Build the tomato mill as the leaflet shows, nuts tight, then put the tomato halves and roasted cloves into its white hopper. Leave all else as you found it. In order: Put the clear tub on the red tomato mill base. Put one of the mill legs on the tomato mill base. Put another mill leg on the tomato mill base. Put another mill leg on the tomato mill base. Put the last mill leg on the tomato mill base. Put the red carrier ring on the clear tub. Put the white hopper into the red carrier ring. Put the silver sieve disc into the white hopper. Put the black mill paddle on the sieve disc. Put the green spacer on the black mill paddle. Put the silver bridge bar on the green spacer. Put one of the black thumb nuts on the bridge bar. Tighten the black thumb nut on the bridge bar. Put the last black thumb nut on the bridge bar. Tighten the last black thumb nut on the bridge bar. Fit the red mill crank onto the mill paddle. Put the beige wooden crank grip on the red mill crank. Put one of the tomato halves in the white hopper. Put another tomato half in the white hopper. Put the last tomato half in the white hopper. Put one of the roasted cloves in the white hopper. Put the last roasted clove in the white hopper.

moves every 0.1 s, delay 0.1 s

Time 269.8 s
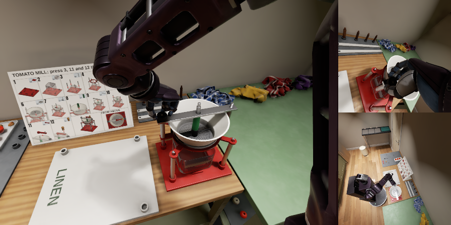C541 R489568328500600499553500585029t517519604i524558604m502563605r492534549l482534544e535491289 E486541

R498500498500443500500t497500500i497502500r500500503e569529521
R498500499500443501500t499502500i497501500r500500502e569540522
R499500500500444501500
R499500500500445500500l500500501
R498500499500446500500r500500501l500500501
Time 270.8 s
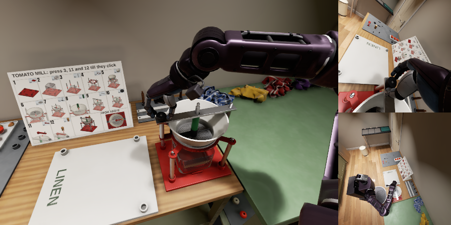C541 R488569328501600500400501510030t513518604i520561605m505561605r492533555l482533550e572531306 E486541

R498500498499447501500t500504500m500495500
R498500499499465501500t500501500i500496500m500495500
R498500499500487500500t500499500m500495500
R499499498i500498500m500495500
R500499498t500508499i499497500m500497499
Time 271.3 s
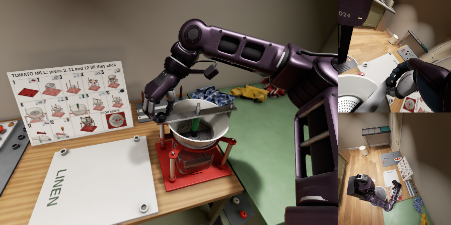C541 R488569328500600500413500450022t513520604i520556605m505555605r492533555l482533550e565537312 E486541

Rt502526492i498489497m500490495r500501498l500501498
Rt505539482i497482493m499483490r500500497l500500498
Rt504533485i498483493m499484491
Ri498482493m499483492r500500498l501500498
R499499498500512500500t504533485i498481493m500483492r500500498
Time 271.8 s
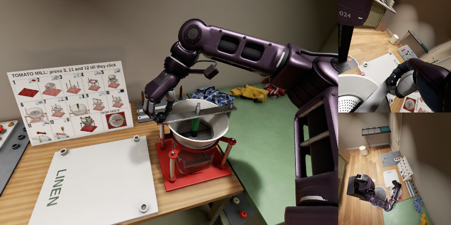C541 R488569328500600500413500451018t512524604i520555605m504553604r492533553l482533548e565537312 E486541

R499499498500534500500t504533484r500500498l501501498e521489485
R500499498500551500500t505535483i497480492r500500498l500500498
R499499498500556500500t506537481i497479492m500483491r500500498
R499499498500555500500t507540477i497477490m500480489r500500498l500500498e512474481
R499499498501556500500t508542474i497476489m500479488r500501498
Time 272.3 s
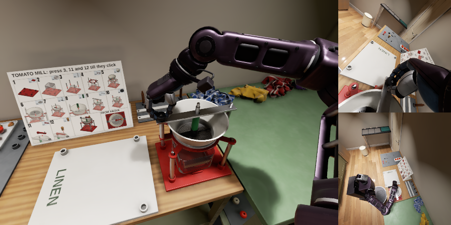C541 R488568328501600500401501511017t511524604i520555605m504552605r492534550l482533545e573531305 E486541

R498500498501555500500t508542475
R498500498501555500500l500501499e478467495
R498499499500557500500r499501499
R497500499500557500500e452455493
R497500499501557499500e438444480
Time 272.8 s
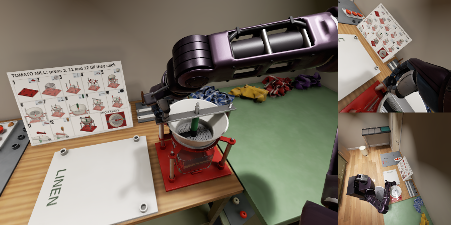C541 R488568328500600499458501591017t511524604i520555605m505552605r492535548l482534543e565514301 E486541

R498500499501557498500e429447472
R498499500501558499500e429462475
R499499500501557499500m499479489r500501499l500501499e435478481
R499500501501558499500e442492489
R499500500500558499500e443498488
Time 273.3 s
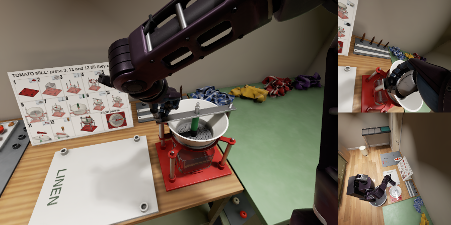C541 R489569328499600500556501583016t510524604i520554605m505552605r491535547l482535543e532492290 E486541

R499500500500546499500t505526490i498486496m499488495e450499485
R499499501500524500500t501503500i500499500m500499500l500499501
R499499500500496500500t500498500i500502500m500502500r500499501
R500500500500469500500t501496500i500504500m501503500
R499500500500451500500t501493499i500508499m501507499l500500501e541495504
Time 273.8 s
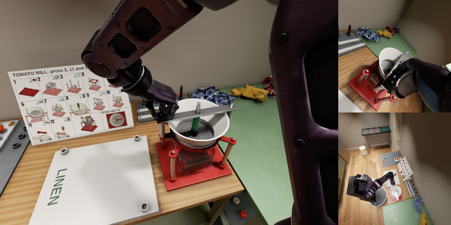C541 R489568328500600500590500544021t510521605i520556605m505554605r491535547l481535543e518490284 E486541

R499500499500444500500t502494500i500508500m501508500r500500503e557503514
R500500500500444500500t502497500i500503500m500507499r500499503l501499504e561509515
R499500500500443500500t501500500i500499500m500503500r500499506l501499503e565518517
R498500499500443500500t501502500m500500501e569533522
R499500499500444500500l500500501
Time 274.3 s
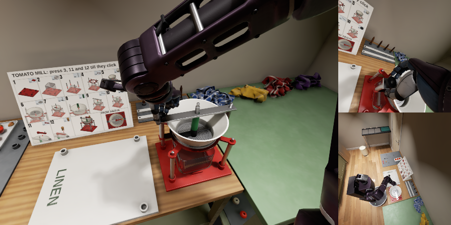C541 R488568328500600500509500600033t512516604i520562605m505563605r492534552l482534547e550498293 E486541

R500500500500445500500m500499500r500500502l500500501
R500500500500447501500l500500501
R499500499500447501500l500500501e538542510
R499500500500447500500r500500501l500500501e528552518
R499500501499447500500l500500501e516556523
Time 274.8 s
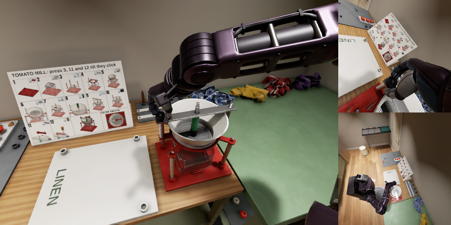C541 R488568327500600501421500561031t513517604i520561605m505561605r492534555l482534548e573519300 E486541

R500501501499445500500l500500501
R499501500499444500500t500504500i500496500m500495500l501499502
R498500499499443500500
R497500499499449500500t500504500
R498500499499469500500t500504500i500496500m500500501
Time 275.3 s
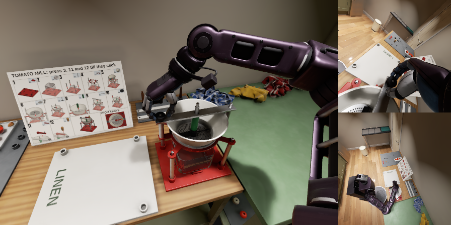C541 R488568328500600501406500466025t513520604i520558605m505558605r492534556l482533550e566536311 E486541

R499500498500496500500t500504500m500501500e497498501
R500500498500526500500t500501500i499500500m500499500e517490488
R501500498500547499500t502519494i498492498m500489496r500500498l500501499
R500499498500555500500t505535484i497483494m499482492l500500498
R499499498500557501500t507541475i497477490m499478488r500500497
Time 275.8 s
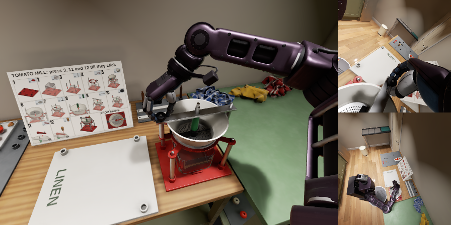C541 R489569328501600500400501494020t512524604i520557605m505556605r492534555l482533550e572531306 E486541

R498499498500556501500t507539476m499479489l501500498e505470482
R498498498501555500500t507540476i498475490m500478489r500500498l501500498
R498498499501555500500t505539476i500474489m503481490r500500498
R497498500501556500500m503482491r500500498l500500498
R497499499501557500500t503540475r500500498l500500498e456459496
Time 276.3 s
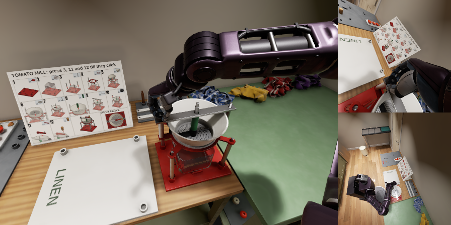C541 R489569328500600499435501576017t515525604i521557605m503553604r492533552l483533547e570518301 E486541

R496499499501557500500e441445484
R497499500500557499500t508539476m504488494r500500498l500501498e432444475
R498498501500557499500e430458475
R499498501501558499500e432473478
R499499502501558499500i494475489m502485492r500501499l500501499e439488486
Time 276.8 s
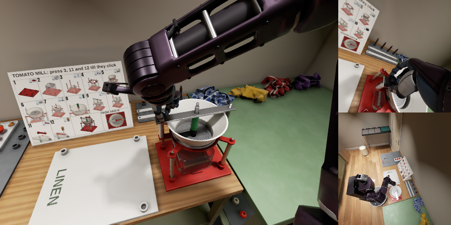C541 R489569328499600499542501591012t507528603i523556605m502550604r492533549l482534544e534493291 E486541

R498499502500557499500e444497489
R498499502500551499500t509528487i495482493m501489495e446499485
R496499502500531500500t505508498i499496499m498496498r500499500
R495499501500506500500t505494502i502505501m496502501l500499501
R497499501500476500500t506492502i502507500m497504500
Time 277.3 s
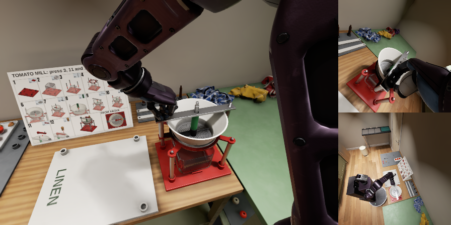C541 R489569328500600500594500533007t501532601i521553604m505550604r492534548l482535543e515492286 E486541

R497500501499454500500t506490502i502508500m498506500r500500501e536494501
R498500500499445500500t509488502i500508500m499510500r500500503l501499502e552500509
R499500500499444501500t510490502i498502501m501511501l501498502e560507514
R499500500500443500500t506495501m502508501r500501504l500499504e563514516
R498500499500443500500t502500501i498498500m502502501r500501503l500500503e568528521
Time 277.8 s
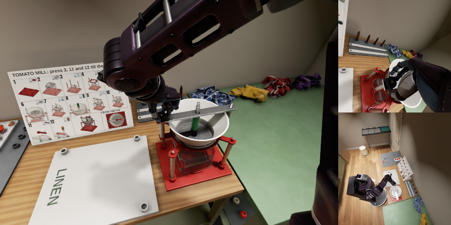C541 R489568328500600499536501593033t512516604i522562605m503561604r492533551l482532546e541493290 E486541

R499500498500444500500r500501503e568539521
R500500499500445501500i499500500m501498500r500500502
R500500500500445501500l500500501
R499500500500446500500r500500501l500500501
R498500500500447500500l500500501e529547514
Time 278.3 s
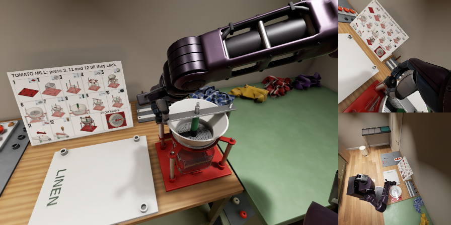C541 R488568327500600500439500579031t512517605i520561605m505562605r492534555l482533549e569513297 E486541

R498500500499447500500e519555521
R500501500499446500500
R500501500499444500500t500505500i500495500m500496500
R498500499499443500500
R497500499499445500500t500505500i500495500m500496500
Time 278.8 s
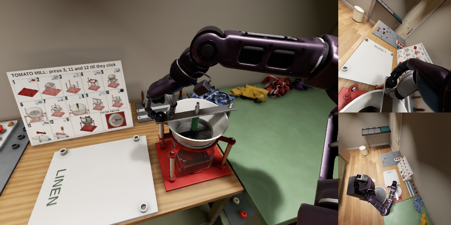C541 R489568328501600501400501492027t512519605i520559605m505560605r492534555l482533550e570533308 E486541

R498500499499463501500t500505500i500499500m500495500
R499500498499485500500t500500499
Rm500495500
Rt501516495i499490497m500494497r500500499
R499500499500500500500t504533486i498482494m499486493r500500498l500500498
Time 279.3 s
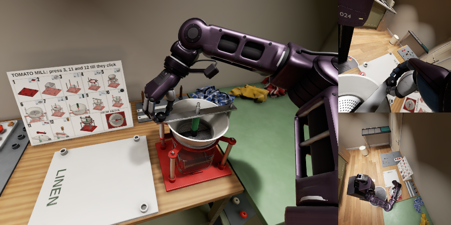C541 R488568328500600500413500450023t513521604i520558606m505556606r492534555l482533550e565536312 E486541

Rt507545474i497476490m499479488l501500498
Rt505538480i497480492m499483491r500500498
Ri495479492m500484492r500500498l501501498
Rt507538478i491480492m501482491r500500498
R498499498500503500500t506536481i494480492m501484492r500500498l500500498
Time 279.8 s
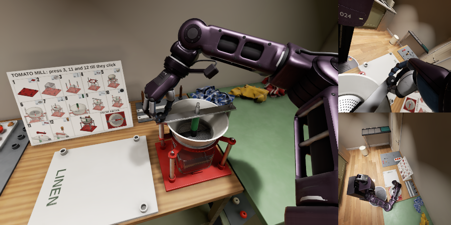C541 R488568328500600500413500450016t512526604i523555605m503554604r492534553l483533548e564536312 E486541

R498500499500521500500t506532484i495481492m501485493r500500498l500500498e515492490
R499500498501542500500t506534483i498479492r500500498
R500500498501554500500t506536480i495478491m500484492r499500498l500500498
R499500498500556500500t507539477i495477490m500483491r499500498l500501498
R499500498500555500500t508541475i495475489m499481490
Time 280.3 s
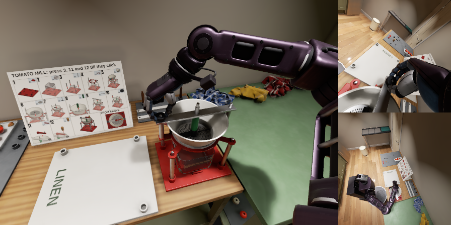C541 R488569328500600500400500509017t511525604i519556605m505554604r492534549l482533544e573529304 E486541

R498500498500555500500r500501498e497468486
R498499498500555500500l500501499
R498499497501557500500i495477490
R498500498501557500500t514541474m494480489r500501499e461464498
R498500498501557500500t518540475i493481491m494479489e446450488
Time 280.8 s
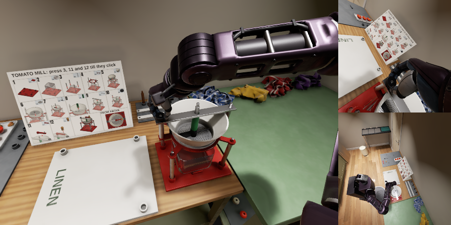C541 R488569328500600499456501590013t503527603i525551604m510554604r492535547l482535543e563512301 E486541

R498499498501556499500e435444477
R499499499500558498500t522540474i493482491m496478488r500501500e429452473
R500499500500557499500m498479489e432469477
R499499501501557499500t514542473m499482490e437484484
R498499503501557499500t504541474i504475489m501487492e443495490
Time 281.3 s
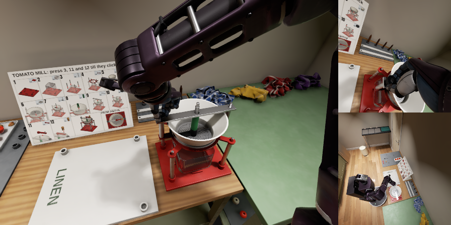C541 R489569327499600499555501584013t523527603i512557605m503548603r492536547l482535543e530492290 E486541

R498500503500556499500t498534482m501492495e442499486
R498501504500538499500t496515495i501490497m499496498e458500487
R499501505500514500500t498499500i494499499m499507504
R501502505500484500500t502497500i492500500m499510505
R501502505500459500500t502496500i495502500m499513505e530494502
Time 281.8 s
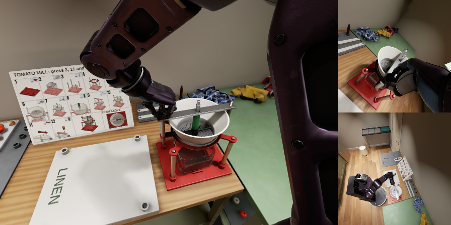C541 R489568327500600500593500536011t522526604i516560605m504540598r492536547l482535543e516491285 E486541

R500502504499446500500t497491500i499506500m499521507r500498502l500499503e548498509
R499502504499443500500t492492500i502507499m500525507r500497503e559506516
R498502503500442500500t491495501i504505500m500524506r500500504l500498505e563513516
R498501501500443500500t493499501i505499500m501511502r500500503l500499502e567524519
R498500498500443500500i504494500m502499500r500500502e570538523
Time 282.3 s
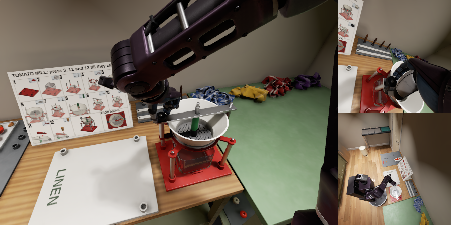C541 R488569328500600500522500597037t516517604i516567605m503567606r492534550l482533546e546495291 E486541

R500499498500444500500t498500500i503494500m502493499r500500502l501500501
R500499499500445500500t498500500r500500502
R499500499500445500500r500500502
R498500500500446500500r500500502l500500501e534545512
R498500501500446501500l500500501e524555520
